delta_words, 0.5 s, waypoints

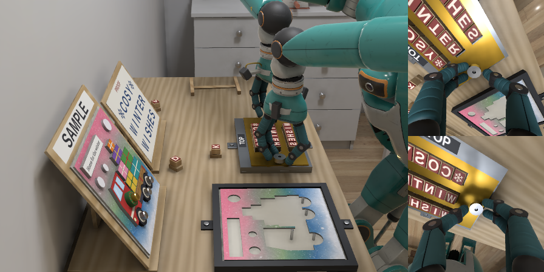R 153 520 1041, -1 100 0, -50 0 87, 24, tips 0 -22 145, 12 19 145, -12 20 146. L 156 521 849, -1 100 1, 77 1 -64, 26, tips 0 21 145, 12 -21 147, -12 -22 147. Base. Camera 1408, 0 49 87, 100 1 0

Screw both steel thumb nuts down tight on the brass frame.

R right 1 up 4 away 1 tipaway 1 ccw 50 open 2t500500500i500502501m500501500 L up 4 away 2 ccw 50 open 1t500501500i500500500m500500500 B500500500
